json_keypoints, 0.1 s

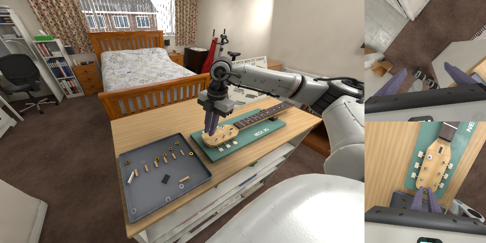R 418 -363 93, 0 0 -100, -99 -13 0, 15. L 439 322 201, -1 0 -100, 74 -68 0, 128. Base. Camera 142 -46 466, 66 -42 -62, -54 -84 0
{"right": {"points": [418.0, -363.2, 213.4, 436.0, -360.5, 93.4, 400.9, -365.0, 93.3]}, "left": {"points": [440.0, 322.0, 321.4, 494.0, 271.8, 201.2, 384.8, 371.8, 201.6]}, "base": [0.0, 0.0, 0.000]}

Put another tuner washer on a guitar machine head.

{"right": {"points": [413.1, -416.5, 213.2, 429.7, -414.5, 93.3, 397.5, -418.6, 93.1]}, "left": {"points": [440.0, 321.9, 321.6, 494.0, 271.8, 201.4, 384.9, 371.8, 201.8]}}
